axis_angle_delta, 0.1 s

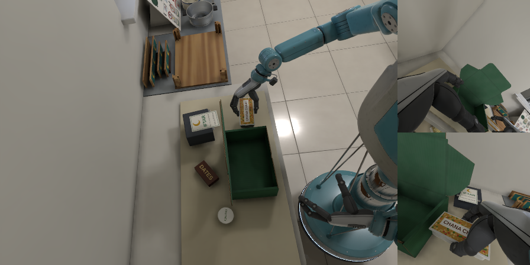R 381 -418 86, 11 45 -89, 94 -35 -6, 51, tips 15 14 124, 21 79 126, 4 80 125. L 342 -5 228, 9 -99 -9, -97 -11 24, 96, tips 15 12 123, 21 -106 124, 4 -106 125. Base. Camera 627 148 1001, -3 -52 -85, -93 33 -16

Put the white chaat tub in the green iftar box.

right position: 0.1 -0.4 1.9; rotation: 0.00 0.00 -1.00 4.7; gripper: 3.6; thumb: 0.1 1.0 -0.1; index: 0.0 -0.7 -0.1; middle: 0.0 -0.4 -0.1
left position: 0.0 0.0 0.0
